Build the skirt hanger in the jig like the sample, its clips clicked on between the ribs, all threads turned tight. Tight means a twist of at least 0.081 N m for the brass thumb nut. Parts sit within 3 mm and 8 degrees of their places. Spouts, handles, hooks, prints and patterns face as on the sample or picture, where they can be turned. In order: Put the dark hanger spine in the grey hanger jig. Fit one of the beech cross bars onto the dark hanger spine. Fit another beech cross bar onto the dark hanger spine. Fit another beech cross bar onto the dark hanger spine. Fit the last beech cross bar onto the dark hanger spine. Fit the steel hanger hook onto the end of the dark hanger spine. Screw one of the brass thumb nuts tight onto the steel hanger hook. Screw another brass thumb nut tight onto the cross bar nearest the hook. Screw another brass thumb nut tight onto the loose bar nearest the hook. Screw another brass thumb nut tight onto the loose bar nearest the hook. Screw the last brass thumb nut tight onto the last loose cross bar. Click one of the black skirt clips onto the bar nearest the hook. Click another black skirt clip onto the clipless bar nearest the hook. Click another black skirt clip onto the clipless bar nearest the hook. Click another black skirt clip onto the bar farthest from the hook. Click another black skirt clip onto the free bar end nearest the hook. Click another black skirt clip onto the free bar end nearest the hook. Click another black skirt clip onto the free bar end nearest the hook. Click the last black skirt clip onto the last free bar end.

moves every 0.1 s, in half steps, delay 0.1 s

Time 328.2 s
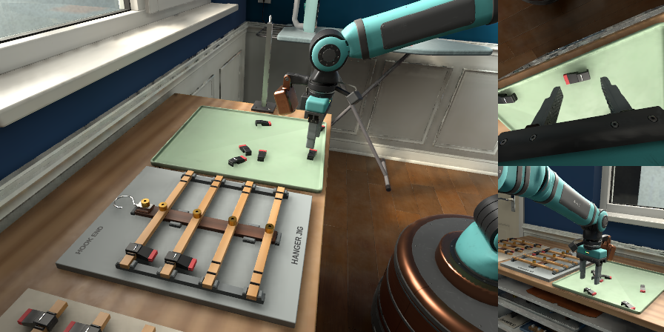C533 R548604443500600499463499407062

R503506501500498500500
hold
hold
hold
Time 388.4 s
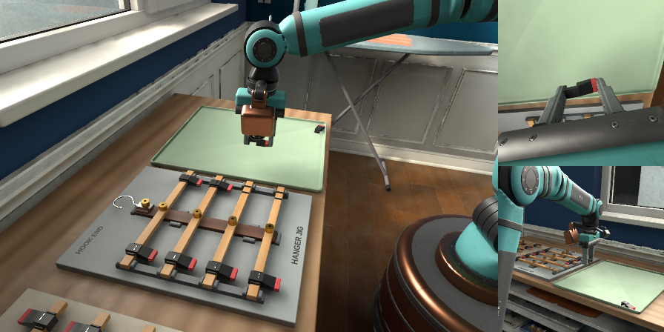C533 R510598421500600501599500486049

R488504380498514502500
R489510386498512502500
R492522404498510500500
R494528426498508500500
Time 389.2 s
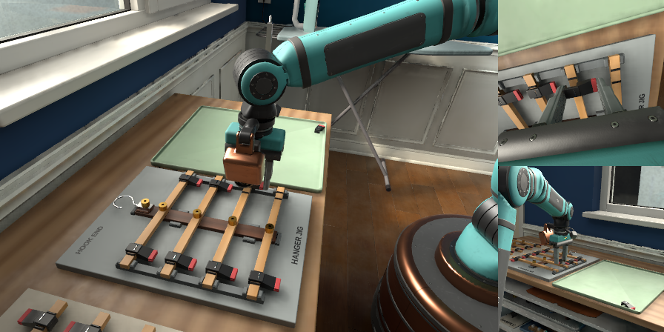C533 R507605392500600500597500475049

hold
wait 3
R501496504
hold
hold
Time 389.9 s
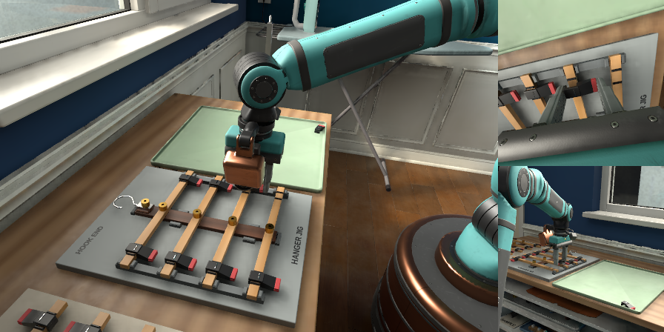C533 R507606392500600500597500476049

hold
R502498501
R505502503500502500500
R505506503
R505508503
R504506501
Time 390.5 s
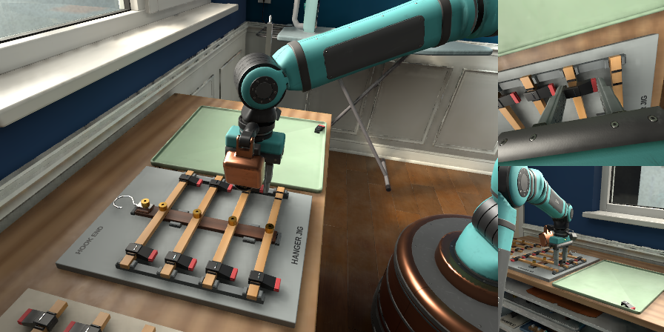C533 R507606392500600500597500475049

R502504501
R501500502
R499500502
R499498502
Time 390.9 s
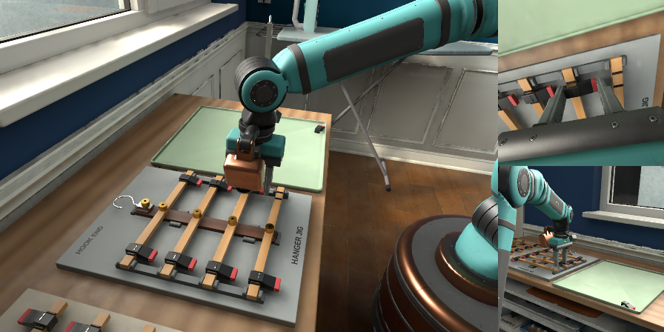C533 R507608392500600500597500475049

hold
R499498502
R501500502
R502504501
R504508501
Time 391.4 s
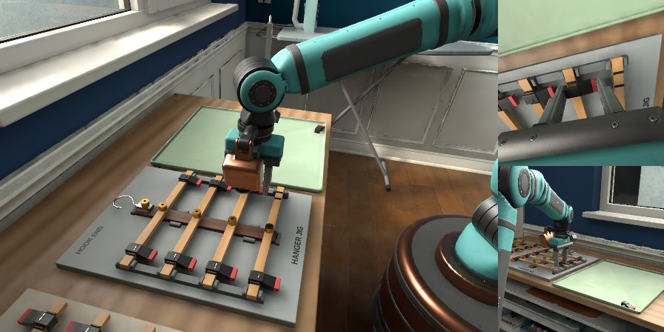C533 R507608392500600500597500475049

R504512501
R502498501
hold
hold
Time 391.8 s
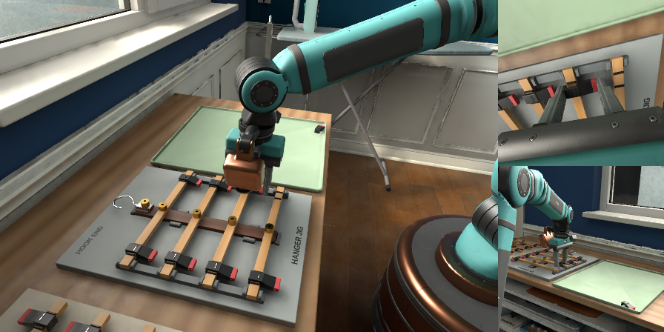C533 R507608392499600500597501475049

hold
hold
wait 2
R504498501
hold
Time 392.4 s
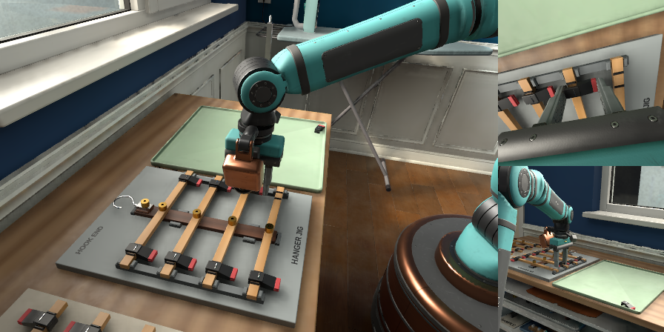C533 R507608392500600500597500475049

R504498501
hold
R500498500
R498498501
hold
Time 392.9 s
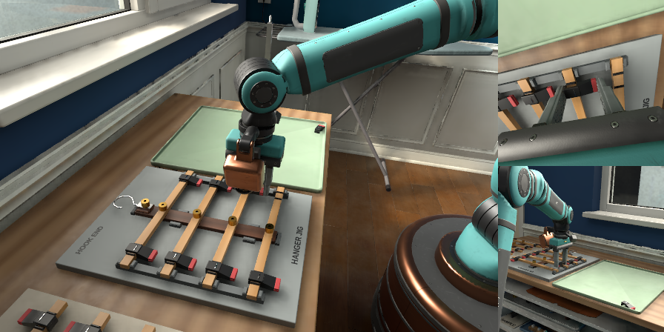C533 R507608392500600500597500475049

R501498502
hold
R502500501
R502504501
R502506501
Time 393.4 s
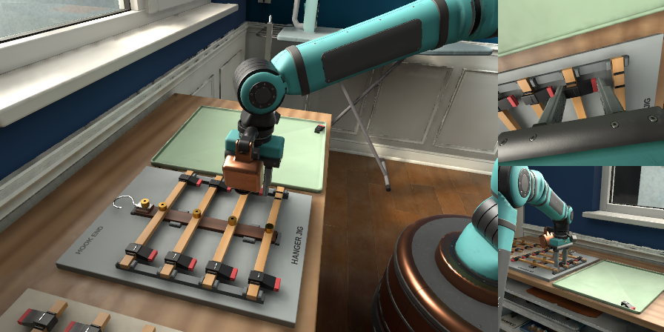C533 R507609392500600500597500475049

R502504501
hold
R502498501
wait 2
R502506501
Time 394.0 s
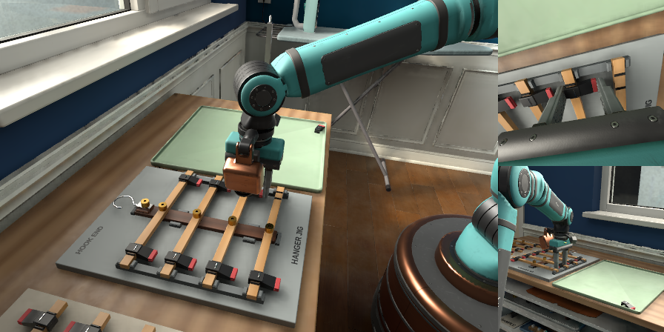C533 R507610392500600500597500475049

R502516501
R502524501
R502530501
R502536501
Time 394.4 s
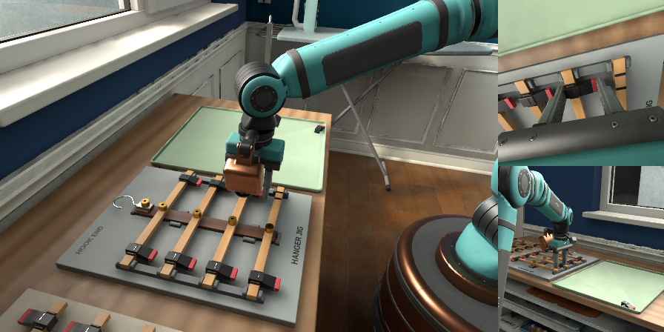C533 R507610392499600500597501475049

R502540501
hold
R502538501
R502524501
R502508501
R502498501
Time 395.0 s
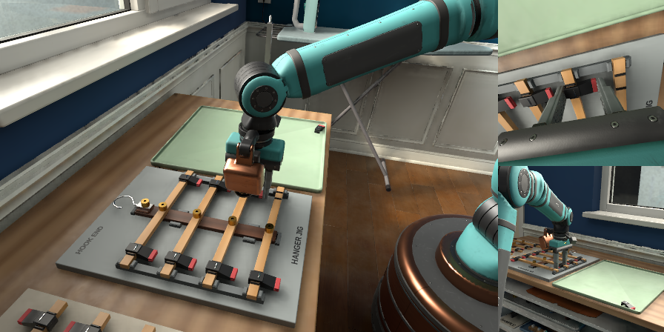C533 R507610392499600500597501475049

R502490501
hold
R503488503
hold
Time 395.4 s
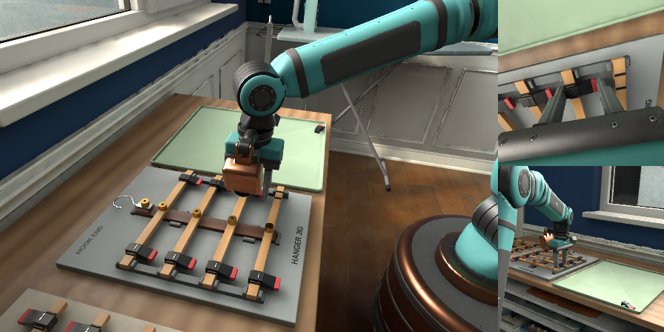C533 R507610392500600500597500475049

hold
hold
R502498501
R502502501501500502510
R502502501501500502509
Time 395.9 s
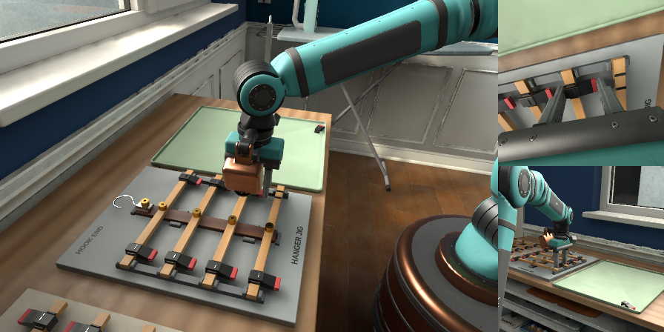C533 R507610392500600500597500475049

hold
hold
hold
R502486501
R503470505
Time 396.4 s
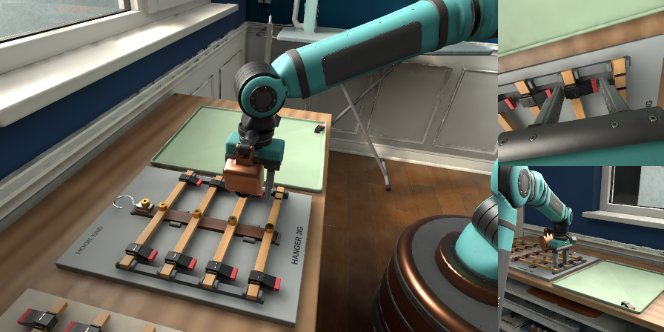C533 R507610392500600500597500475058

R511448518
R524438537500502500500
R542448566498506501500
R555468591500508500467
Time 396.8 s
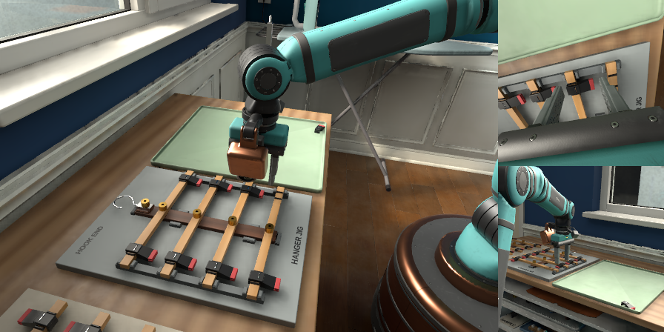C533 R509602396500600500597501474058

R564486605500508500500
R567494608500508500500
R568498609499508498500
R568498609500508500500
